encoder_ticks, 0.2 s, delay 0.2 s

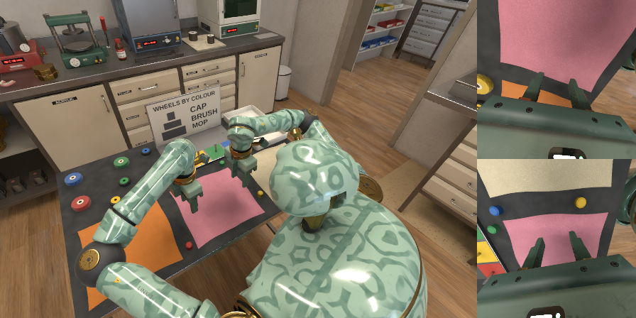R joints 118 33 -77 114 -123 129 -47, 472 -113 71, 0 0 -100, -100 9 0, 49. L joints 114 23 -74 101 148 -135 35, 514 73 66, 0 1 -100, -99 10 0, 49. Torso joints 137. Base. Camera 92 299 691, 50 -53 -68, -71 -70 2
3387,2421,1174,3349,649,3519,1510,49,3341,2309,1202,3199,3730,508,2441,49,137,0,0,2048

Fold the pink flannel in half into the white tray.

3322,2419,1167,3362,601,3494,1602,49,3284,2302,1202,3206,3658,526,2354,49,137,0,0,2048
